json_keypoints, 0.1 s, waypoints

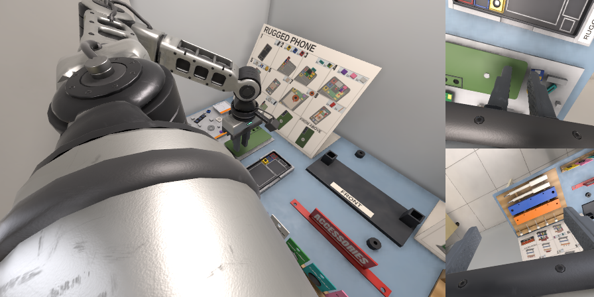R 273 -296 521, 0 0 -100, 0 100 0, 110. L 282 415 63, 0 0 -100, -97 -24 0, 22. Base. Head 66 49. Camera 71 71 506, 26 60 -76, 92 -40 0
{"right": {"points": [273.2, -296.5, 641.1, 273.1, -361.4, 521.1, 273.2, -231.4, 521.2]}, "left": {"points": [281.5, 414.2, 182.5, 261.3, 409.6, 62.4, 302.3, 419.7, 62.6]}, "base": [0.0, 0.0, 0.000], "head": [1.158, 0.857]}

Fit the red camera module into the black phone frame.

{"right": {"points": [273.3, -296.5, 641.1, 273.3, -361.5, 521.1, 273.4, -231.5, 521.1]}, "left": {"points": [216.5, 478.0, 177.6, 196.2, 473.2, 57.6, 237.5, 482.0, 57.7]}, "base": [0.7, -0.1, 0.000], "head": [1.156, 0.856]}
